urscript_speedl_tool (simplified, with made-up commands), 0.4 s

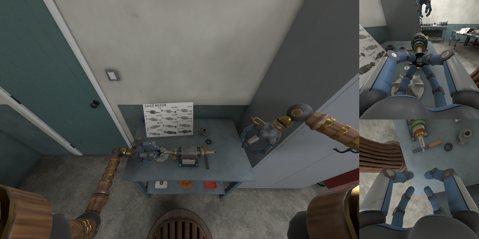R 396 610 380, -43 90 0, 80 38 46, 48, tips 0 -33 179, 33 0 179, 0 34 179, -33 0 179. L -160 782 422, 100 0 0, 0 -71 -71, 26, tips 0 24 176, 26 1 177, 0 -22 176, -25 1 177. Base. Head 0 46. Camera 896, 0 72 69, 100 0 0

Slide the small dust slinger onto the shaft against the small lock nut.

right: speedl(in_tool([0.000, 0.000, 0.000, 0.00, 0.00, 0.00]), a=5)
right: rq_move(193)
right: set_thumb([0.000, 0.000, 0.000])
right: set_index([0.000, 0.000, 0.000])
right: set_middle([0.000, 0.000, 0.000])
right: set_ring([0.000, 0.000, 0.000])
left: speedl(in_tool([0.000, -0.001, 0.055, -0.01, -0.01, 0.00]), a=5)
left: rq_move(226)
left: set_thumb([0.000, 0.000, 0.000])
left: set_index([0.000, 0.000, 0.000])
left: set_middle([0.000, 0.000, 0.000])
left: set_ring([0.000, 0.000, 0.000])
set_base([0.000, 0.000, 0.000])
set_head([0.00, 0.00])
